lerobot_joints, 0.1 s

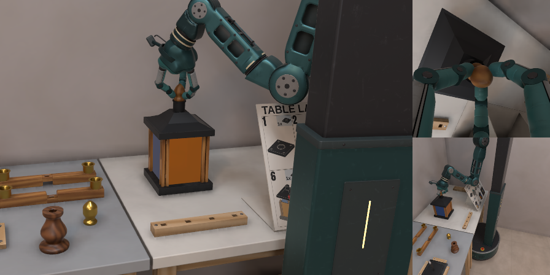R joints -54 5 125 3 -95 129, 349 266 1018, 45 -16 -88, 7 -97 22, 21, tips 0 -19 151, 17 10 151, -15 9 150. Torso joints 795. Base. Camera -1012 539 1350, 92 -24 -31, -23 -97 5
{"j1.pos": -54.1, "j2.pos": 5.4, "j3.pos": 125.0, "j4.pos": 2.8, "j5.pos": -94.8, "j6.pos": 129.0, "grip.pos": 14, "thumb_x.pos": 0.0, "thumb_y.pos": -19.4, "thumb_z.pos": 151.2, "index_x.pos": 17.3, "index_y.pos": 10.0, "index_z.pos": 151.3, "middle_x.pos": -15.2, "middle_y.pos": 8.8, "middle_z.pos": 150.2, "t1.pos": 795.0, "forward.pos": 0.0, "left.pos": 0.0, "turn_left.pos": 0.0}

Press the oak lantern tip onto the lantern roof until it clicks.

{"j1.pos": -54.2, "j2.pos": 5.4, "j3.pos": 125.1, "j4.pos": 2.7, "j5.pos": -94.6, "j6.pos": 129.1, "grip.pos": 5, "thumb_x.pos": 0.0, "thumb_y.pos": 2.4, "thumb_z.pos": 139.3, "index_x.pos": -10.7, "index_y.pos": -6.0, "index_z.pos": 132.2, "middle_x.pos": 11.0, "middle_y.pos": -6.8, "middle_z.pos": 131.9, "t1.pos": 795.5, "forward.pos": 0.0, "left.pos": 0.0, "turn_left.pos": 0.0}
